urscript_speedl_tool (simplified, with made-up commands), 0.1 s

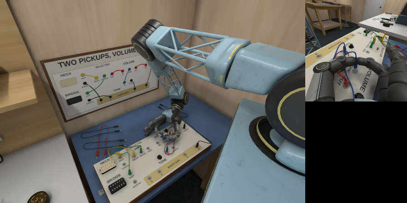R 66 650 574, -41 34 -85, -91 -6 41, 1, tips 0 -14 157, 30 94 177, 0 11 160, -30 95 176. Base. Camera 724, 1 59 81, 100 -2 0

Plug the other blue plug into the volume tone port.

speedl(in_tool([-0.011, -0.006, -0.036, 0.01, -0.23, 0.02]), a=5)
rq_move(255)
set_thumb([0.000, 0.000, 0.000])
set_index([0.000, 0.000, 0.000])
set_middle([0.000, 0.000, 0.000])
set_ring([0.000, 0.000, 0.000])
set_base([0.000, 0.000, 0.00])
